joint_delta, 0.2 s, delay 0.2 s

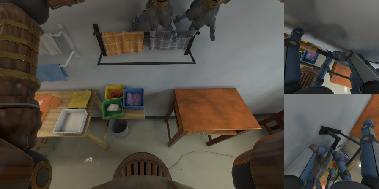R joints 59 107 -75 111 86 -80 -104, 743 -266 559, 50 1 -87, -82 33 -47, 14, tips 0 -19 180, 129 0 171, 2 15 181, -127 0 172. L joints 18 109 -82 97 -100 91 61, 739 -69 559, 50 1 -87, 82 -33 47, 13, tips 0 19 181, 120 0 175, -2 -14 180, -121 0 175. Torso joints 405. Base. Head 0 54. Camera 112 -2 859, 58 0 -82, 0 -100 0

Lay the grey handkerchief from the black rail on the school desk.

R499501502498502498500487t500508496i503500497m497487493r495500497 L500501501499502501497487t500490495i500500500m502510495r500500500 B500500500
